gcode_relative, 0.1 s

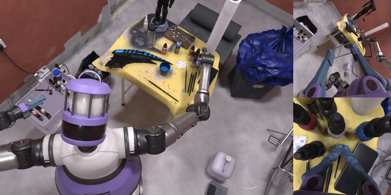R 586 -672 802, 39 -18 -91, -41 -91 0, 0. L 384 282 903, 61 -72 -34, -6 -46 88, 45. Camera -224 -129 2102, 43 -11 -90, -12 -99 7

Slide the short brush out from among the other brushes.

T1 G91 G1 X0.1 Y0.1 Z-0.8
